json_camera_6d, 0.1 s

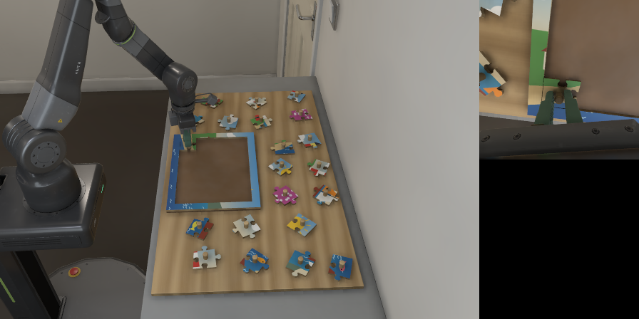R -163 -59 1459, 1 74 67, 27 65 -71, 16. Base. Camera 975, -1 -74 -67
{"arm": {"position": [-0.163, -0.059, 1.459], "rotation": [0.964, -0.185, 0.193, 0.268, 0.649, -0.712], "gripper": 0.016}, "base": [0.000, 0.000, 0.000]}

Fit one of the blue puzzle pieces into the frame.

{"arm": {"position": [-0.164, -0.059, 1.460], "rotation": [0.964, -0.186, 0.192, 0.267, 0.650, -0.711], "gripper": 0.027}, "base": [0.000, 0.000, 0.000]}
